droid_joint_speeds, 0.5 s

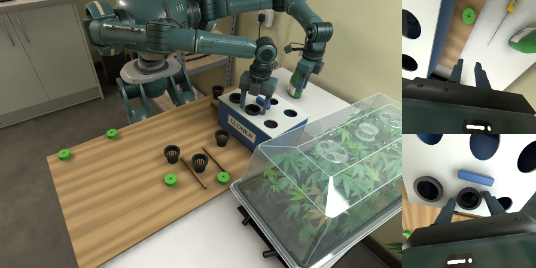R joints 101 -19 -108 41 -67 85 -64, 513 125 156, 0 -1 -100, 85 52 -1, 67. L joints 109 53 -112 81 -78 86 -138, 517 359 164, -2 1 -100, -28 96 2, 28. Torso joints 303. Base. Camera 1003 -400 681, -61 39 -68, 53 85 1

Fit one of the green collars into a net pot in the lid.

[0.15, 0.09, 0.07, -0.04, 0.03, 0.17, -0.12, 0.39, 0.00, 0.00, 0.00, 0.00, 0.00, 0.00, 0.00, 0.75, 0.000, 0.000, 0.000, 0.000]
